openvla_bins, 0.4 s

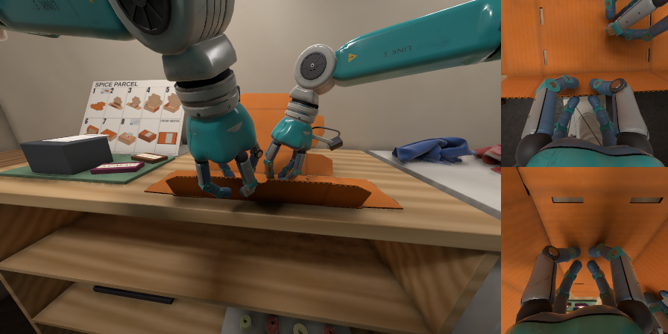R 59 20 378, -29 89 36, -76 1 -65, 18, tips 0 -17 122, 17 0 122, 0 15 122, -15 0 122. L -21 25 267, 15 72 68, 78 -51 37, 26, tips 0 19 123, 21 0 123, 0 -20 123, -17 0 123. Base. Camera 162, 0 -94 -33

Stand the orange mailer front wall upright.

128 128 128 128 128 128 19 128 127 129 131 128 130 128 133 130 123 128 130 128 128 128 128 128 128 22 128 123 128 124 128 128 128 132 128 133 128 128 128 128 128
